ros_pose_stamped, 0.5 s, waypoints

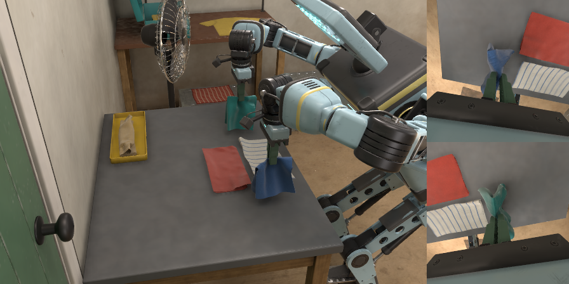R 479 -236 910, -1 0 -100, 0 -100 0, 3. L 483 163 910, 0 1 -100, 1 -100 -1, 9. Base. Camera 789 1066 1554, -13 -84 -53, -99 17 -2
right_pose: {position: {x: 0.4789, y: -0.2364, z: 0.9103}, orientation: {x: 1.000, y: 0.001, z: -0.007, w: 0.002}}
right_gripper: {position: 0.0035}
left_pose: {position: {x: 0.4827, y: 0.1627, z: 0.9098}, orientation: {x: -1.000, y: -0.003, z: -0.002, w: 0.005}}
left_gripper: {position: 0.0089}
base: {forward: 0.0000, left: 0.0000, turn_left: 0.000}

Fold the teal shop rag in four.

right_pose: {position: {x: 0.4768, y: -0.2488, z: 0.8781}, orientation: {x: 1.000, y: 0.001, z: -0.007, w: -0.022}}
right_gripper: {position: 0.0041}
left_pose: {position: {x: 0.4827, y: 0.1747, z: 0.8777}, orientation: {x: -1.000, y: 0.001, z: -0.002, w: -0.021}}
left_gripper: {position: 0.0066}
base: {forward: 0.0000, left: -0.0001, turn_left: 0.000}
